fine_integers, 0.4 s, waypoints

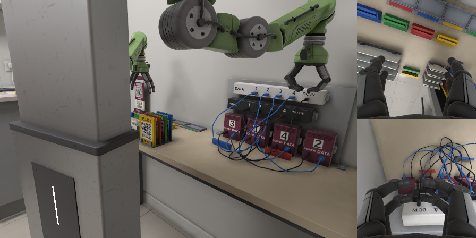R 444 -442 274, 2 0 -100, 26 97 1, 18, tips 18 -17 131, 18 17 130, -18 17 131, -18 -17 131. L 560 341 208, 2 1 -100, 1 -100 -1, 126, tips 18 74 147, 18 -74 147, -18 -74 147, -18 74 147. Base. Camera -404 -408 367, 85 45 -26, 47 -88 2
44373,-44209,27368,4084,30932,63,1778,1849,-1665,13064,1842,1714,13036,-1842,1713,13068,-1842,-1685,13073,55965,34138,20767,-31310,-200,-344,12610,1842,7400,14658,1842,-7407,14654,-1842,-7408,14654,-1842,7407,14654,0,0,0

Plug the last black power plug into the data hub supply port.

36633,-47769,27759,4106,30928,62,6269,1849,-4096,14240,1842,4216,14368,-1842,4214,14348,-1842,-4221,14355,55910,34149,20794,-31321,-201,-357,12610,1842,7402,14656,1842,-7410,14652,-1842,-7410,14652,-1842,7410,14652,15,4,0
